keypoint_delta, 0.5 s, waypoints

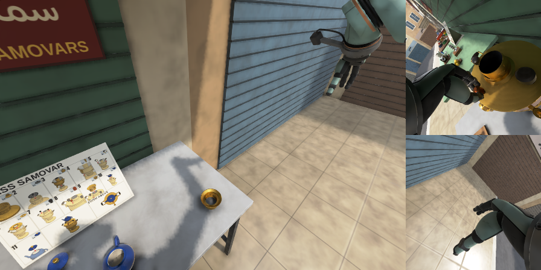R 385 167 453, 0 100 0, 81 -1 59, 81, tips 13 -10 103, 18 89 104, 3 90 105. L -783 497 37, 1 100 0, 83 0 56, 12, tips 13 -25 105, 20 -50 106, 6 -49 105. Base. Camera 744, 0 60 80, 100 -1 0

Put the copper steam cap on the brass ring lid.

R500500500500500500500500500t500500500 L500512499491500494511500508t501494499i500504499m500502499
